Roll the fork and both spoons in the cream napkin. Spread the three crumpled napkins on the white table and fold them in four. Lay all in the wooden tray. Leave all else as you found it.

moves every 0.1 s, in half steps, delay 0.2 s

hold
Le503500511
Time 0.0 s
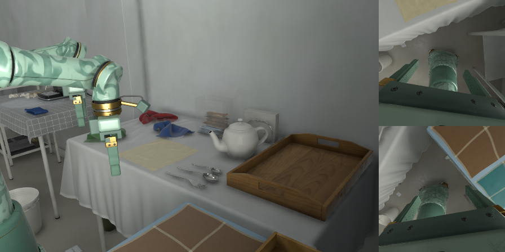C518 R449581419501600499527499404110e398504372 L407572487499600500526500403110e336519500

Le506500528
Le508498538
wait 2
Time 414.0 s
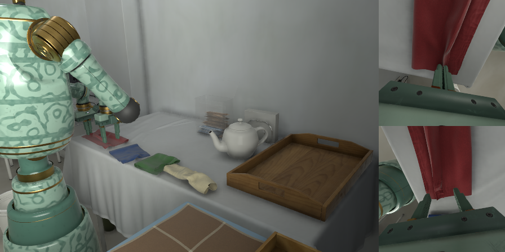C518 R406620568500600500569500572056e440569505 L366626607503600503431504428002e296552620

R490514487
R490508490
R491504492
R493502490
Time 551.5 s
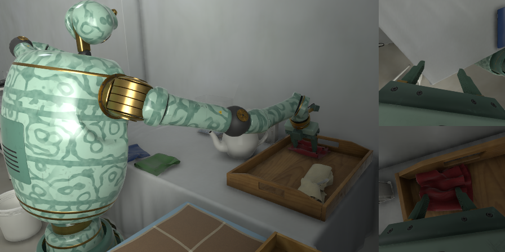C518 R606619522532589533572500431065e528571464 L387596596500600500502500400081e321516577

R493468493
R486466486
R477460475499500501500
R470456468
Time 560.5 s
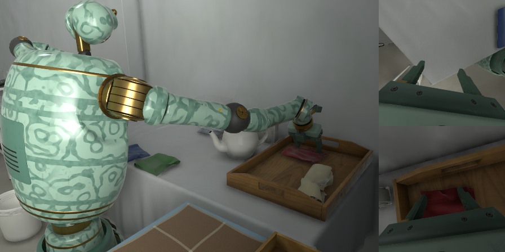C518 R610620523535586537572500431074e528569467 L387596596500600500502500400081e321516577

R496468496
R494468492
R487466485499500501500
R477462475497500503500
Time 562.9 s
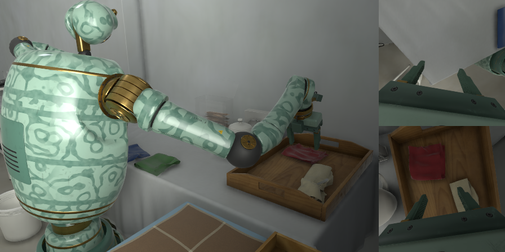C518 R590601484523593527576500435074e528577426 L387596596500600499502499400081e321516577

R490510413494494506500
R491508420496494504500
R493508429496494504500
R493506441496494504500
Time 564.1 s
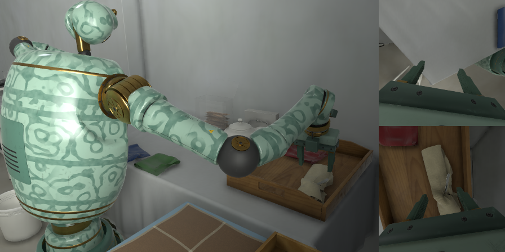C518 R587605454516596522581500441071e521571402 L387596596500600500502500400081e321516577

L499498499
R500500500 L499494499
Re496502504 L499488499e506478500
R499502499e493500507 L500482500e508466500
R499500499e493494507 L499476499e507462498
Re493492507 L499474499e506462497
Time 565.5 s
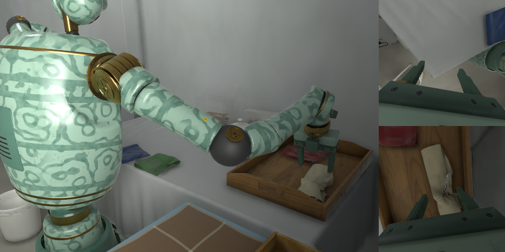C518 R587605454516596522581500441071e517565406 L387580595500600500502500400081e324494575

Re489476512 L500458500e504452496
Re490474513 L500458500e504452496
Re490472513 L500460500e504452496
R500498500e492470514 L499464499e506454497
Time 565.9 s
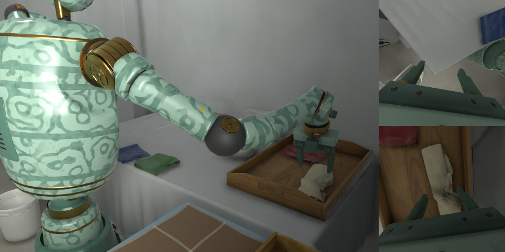C518 R587605454516596522581500441071e514560409 L387571595500600500502500400081e325483574

Re492472514 L500466500e504460498
R499498499e493478510 L500470500e504466498
Re495482509 L500474500e503470497
R500496500 L500480500e503476497
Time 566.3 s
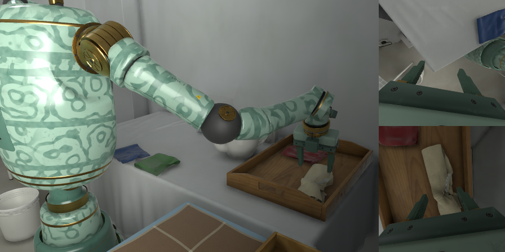C518 R587605454516596522581500441071e512554412 L387563595500600500502500400081e327474574

L500484500e503482497
Le504488498
L500496500
hold
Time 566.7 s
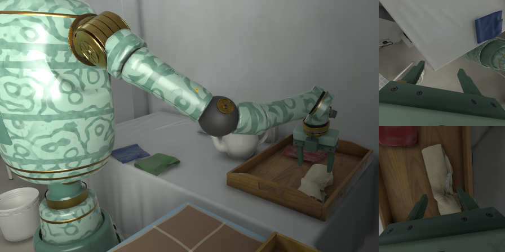C518 R587605454516596522581500441071e512551413 L387559596500600500502500400081e327468573

hold
R499504499500498500500
R498512496499496501504
R497520494499496501500
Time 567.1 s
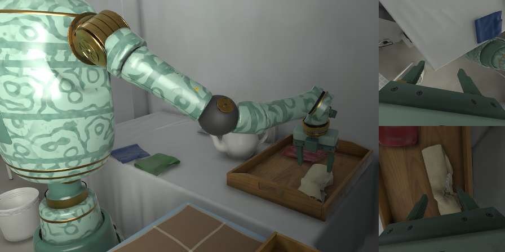C518 R587605454516596522581500441071e511550414 L387559596500600500502500400081e328468573

R497526494496496502503
R496530496496496502500
R497528497499496501500
R499526499
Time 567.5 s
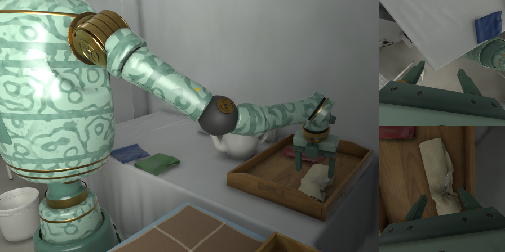C518 R587610453514597521583500444078e512551415 L387558596500600500502500400081e328468573

R500522500
R500522500
R499522499
R499522499
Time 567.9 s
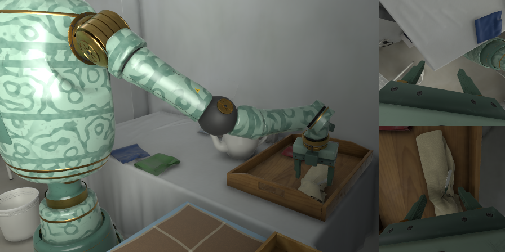C518 R587616453513597521583501445078e512552418 L387558596500600500502500400081e328468573

R499518499
R500512500
R500508500
R500504500
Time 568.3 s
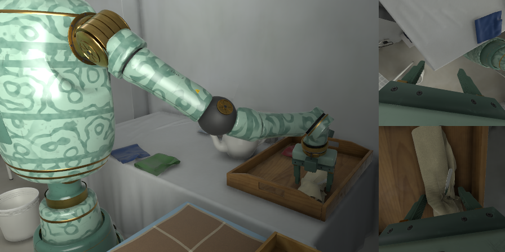C518 R586620453513597521583501445078e511552420 L387558596500600500502500400081e328468573

hold
hold
R500498500500500500497
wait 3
R499500499500500500496
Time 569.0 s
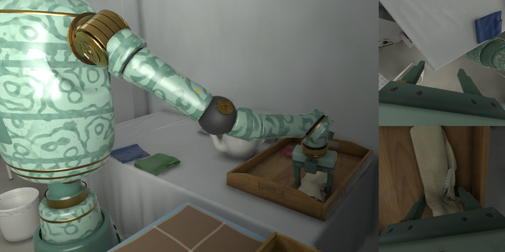C518 R587621453513597521583500445078e512552421 L387558596500600500502500400081e328468573

hold
R500498500500500500497
hold
R500498500500500500497
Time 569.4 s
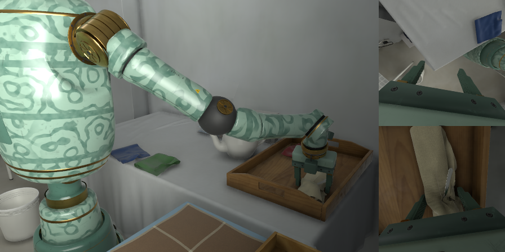C518 R586621453513597520583500445071e511553421 L387558596500600500502500400081e328468573

hold
R499500499500500500497
hold
R500498500500500500497
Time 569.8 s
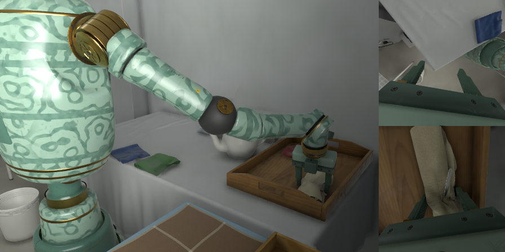C518 R587621453513597520583500445065e512552421 L387558596500600500502500400081e328468573

R500498500
R500500500500500500497
hold
hold
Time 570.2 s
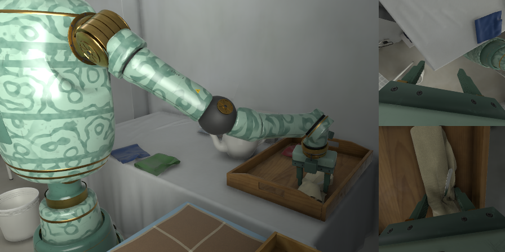C518 R586621453513597520583500445059e512552421 L387558596500600500502500400081e328468573

hold
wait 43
R500498500500500500497
R499498499500500500496
hold
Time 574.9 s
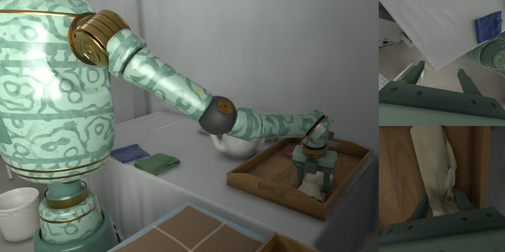C518 R587621453513597520583500445058e512552421 L387558596500600500502500400081e328468573

R500500500500500500497
hold
hold
hold
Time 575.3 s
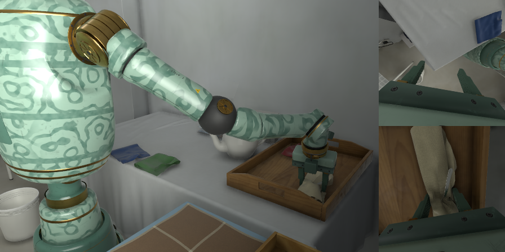C518 R587621453513597520583500445052e512552421 L387558596500600500502500400081e328468573

R499498499500500500497
R499498499500500500496
hold
R500500500500500500497
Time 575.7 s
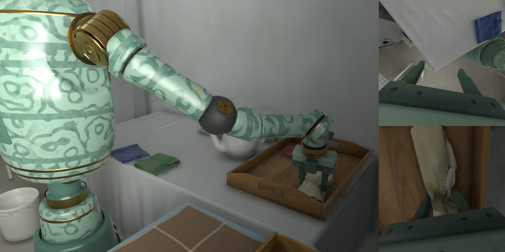C518 R586621453513597520583500445048e512552421 L387558596500600500502500400081e328468573

hold
hold
R500498500501500499497
hold
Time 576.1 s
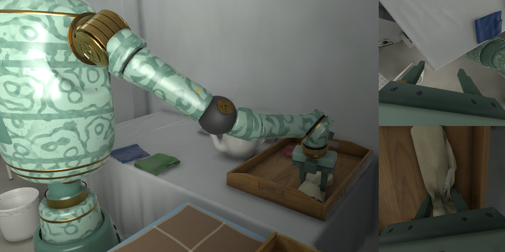C518 R587621453513597520583500445045e512552421 L387558596500600500502500400081e328468573

R499500499500500500497
hold
hold
R500498500500500500497
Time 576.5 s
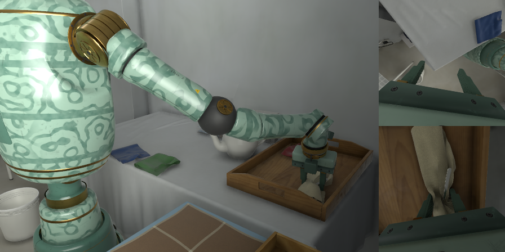C518 R586621453513597521583500445039e511553420 L387558596500600500502500400081e328468573

hold
R500498500500500500497
hold
R499500499500500500497
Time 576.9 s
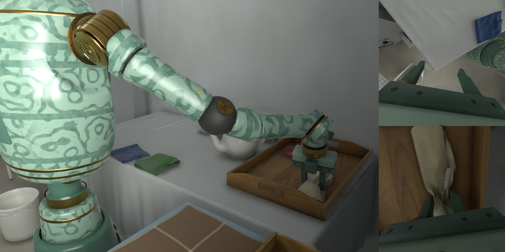C518 R586621453513597521583500445033e511553421 L387558596500600500502500400081e328468573

hold
hold
R500498500500500500497
hold
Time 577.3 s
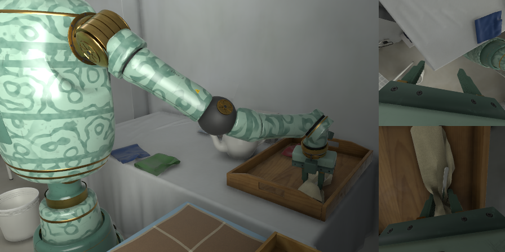C518 R586621453513597521583500445030e511553420 L387558596500600500502500400081e328468573

R500500500500500500497
hold
hold
hold
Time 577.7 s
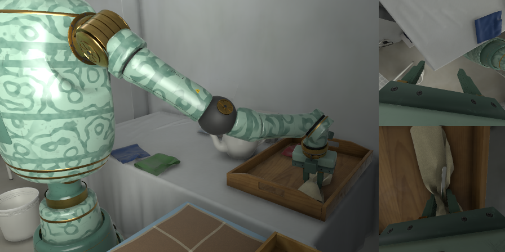C518 R587621453513597521583500445024e511552421 L387558596500600500502500400081e328468573

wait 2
R500498500500500500497
R500498500500500500509
R499498499500500500497
R499500499
R499500499500500500497
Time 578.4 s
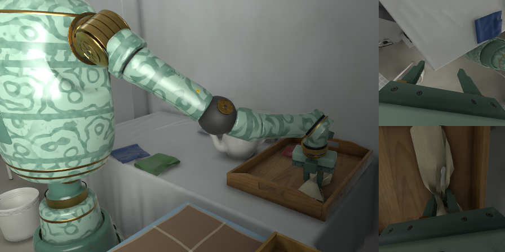C518 R587621453513597521583500445023e512552421 L387558596500600500502500400081e328468573

hold
R500500500500500500497
hold
R500500500500500500497
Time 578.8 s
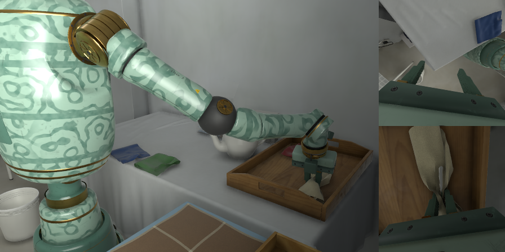C518 R586621453513597521583500445013e511553420 L387558596500600500502500400081e328468573

hold
hold
R500498500
R500494500
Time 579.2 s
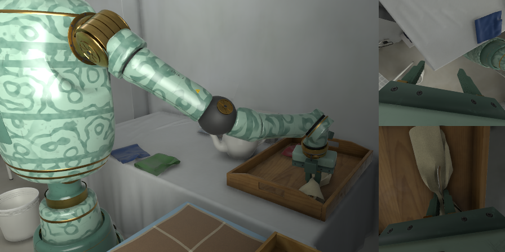C518 R587621453513597520583500445011e511552421 L387558596500600500502500400081e328468573

R500490500
R499486501
R500482503
R501478501
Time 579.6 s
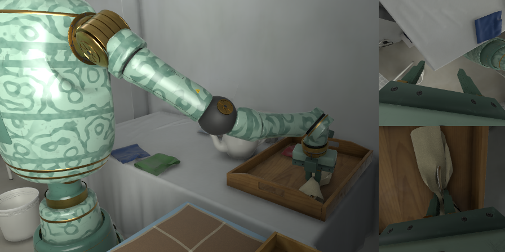C518 R587620453513597520583500445011e511552420 L387558596500600500502500400081e328468573

R501476501500500500497
R500476500500500500509
R500474503500500500497
R500476503500500500497
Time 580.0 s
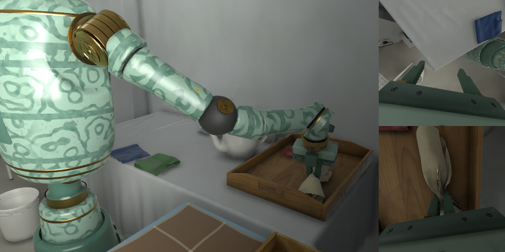C518 R587615453513597520583500445009e512552419 L387558596500600500502500400081e328468573

R500476503
R501478501
R501480501
R501482501
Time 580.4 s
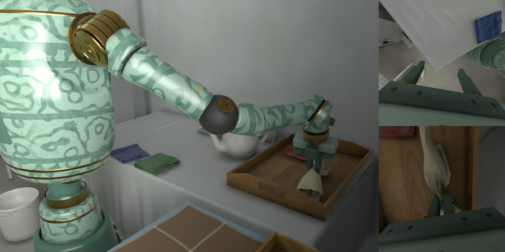C518 R587611454513597520583500445009e512551417 L387558596500600500502500400081e328468573

R500488500
R500492500
hold
hold
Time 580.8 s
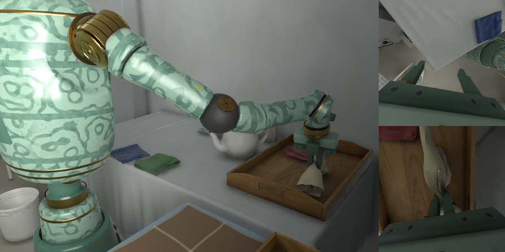C518 R587608454513597520583500445009e512550417 L387558596500600500502500400081e328468573

hold
R497492500
R496484499
R494474497500498500500
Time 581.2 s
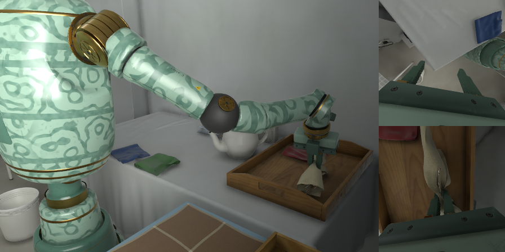C518 R587607454513597520583500445009e512550417 L387558596500600500502500400081e328468573

R494468497500496500500
R494460497500496500500
R491458497500494500500
R489460497500494500500
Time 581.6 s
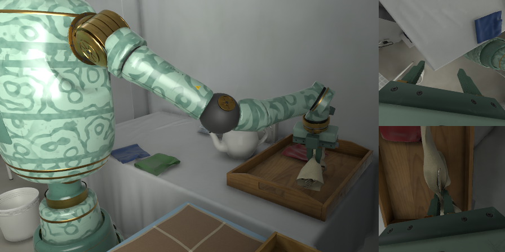C518 R586602454513597521584500446009e512549414 L387558596500600500502500400081e328468573

R489462497500494500500
R489468497501494501500
R487476496501492501500
R484486496500490500500
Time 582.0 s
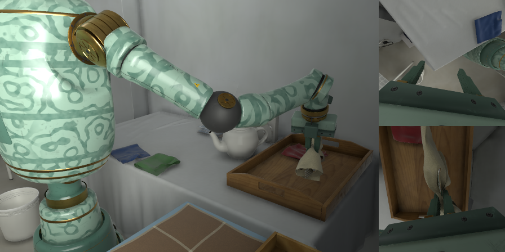C518 R584594454513597521587500450009e512547410 L387558596500600500502500400081e328468573

R480490498499488499500
R476492496499484499500
R472494495500480497500
R467496496500476497500
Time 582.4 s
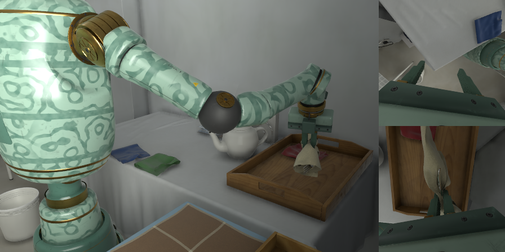C518 R580591453511597522590499457009e512546406 L387558596500600500502500400081e328468573

R465494497500472497500
R460494498498470496500
R456496497498470496500
R455496498500468494500
